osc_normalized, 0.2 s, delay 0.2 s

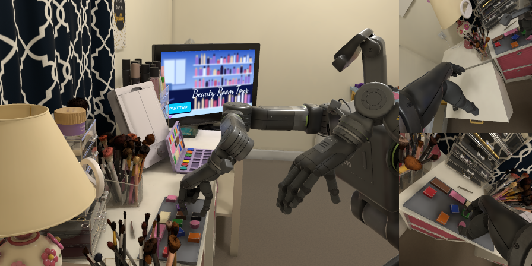R 602 1 66, 0 0 -100, 93 -36 0, 18, tips 15 23 124, 15 70 126, 7 43 74, -10 40 66, -21 39 59. L 444 308 227, 0 0 -100, -100 0 0, 96, tips 15 12 123, 21 -106 124, 4 -106 125, -13 -107 122, -28 -104 102. Camera 837 956 568, -24 -93 -28, -97 24 3

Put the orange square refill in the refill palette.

[0.006, 0.045, -0.073, 0.000, 0.000, 0.000, 0.62, 0.000, 0.000, 0.000, 0.000, 0.000, 0.000, 0.000, 0.000, 0.000, 0.000, 0.000, 0.000, 0.000, 0.000, 0.000, -0.001, -0.002, 0.001, 0.000, 0.000, 0.000, -1.00, 0.000, 0.000, 0.000, 0.000, 0.000, 0.000, 0.000, 0.000, 0.000, 0.000, 0.000, 0.000, 0.000, 0.000, 0.000]
